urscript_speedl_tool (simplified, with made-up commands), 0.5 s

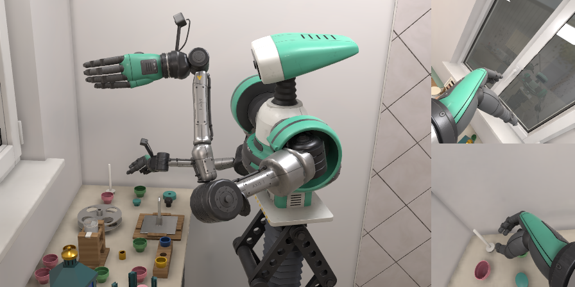R -318 982 2076, -79 58 17, 21 -1 98, 26, tips 15 26 124, 23 67 126, 6 68 126, -10 40 66, -22 39 60. L -250 343 1303, -83 23 51, 54 11 83, 96, tips 15 12 123, 21 -106 124, 4 -106 125, -13 -107 122, -28 -104 102. Base. Camera 1108, 1 38 92, 100 -3 0

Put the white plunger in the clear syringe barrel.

right: speedl(in_tool([-0.003, 0.014, 0.004, -0.01, 0.00, 0.02]), a=5)
right: rq_move(187)
right: set_thumb([0.000, 0.000, 0.000])
right: set_index([0.000, 0.000, 0.000])
right: set_middle([0.000, 0.000, 0.000])
right: set_ring([0.000, 0.000, 0.000])
right: set_little([0.000, 0.000, 0.000])
left: speedl(in_tool([0.000, 0.000, 0.000, 0.00, 0.00, 0.00]), a=5)
left: rq_move(0)
left: set_thumb([0.000, 0.000, 0.000])
left: set_index([0.000, 0.000, 0.000])
left: set_middle([0.000, 0.000, 0.000])
left: set_ring([0.000, 0.000, 0.000])
left: set_little([0.000, 0.000, 0.000])
set_base([0.000, 0.000, 0.000])
